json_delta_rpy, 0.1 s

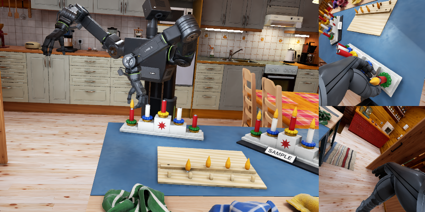R 494 -283 336, 0 0 -100, 100 0 0, 81, tips 13 -10 103, 18 89 104, 3 90 105, -11 90 102, -24 88 86. L 405 96 131, 1 -37 -93, 0 -93 37, 29, tips 13 -18 105, 20 -60 105, 6 -60 105, -9 -34 56, -18 -32 50. Base. Camera 1519 724 480, -88 -39 -26, -42 91 7

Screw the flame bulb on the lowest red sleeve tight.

{"left": {"rotation": {"roll": 0.0, "pitch": 0.0, "yaw": -0.7}, "thumb": {"thumb_x": 0.1, "thumb_y": -1.5, "thumb_z": 0.0}, "index": {"index_x": 0.1, "index_y": 1.2, "index_z": 0.0}, "middle": {"middle_x": 0.0, "middle_y": 1.5, "middle_z": 0.0}}}
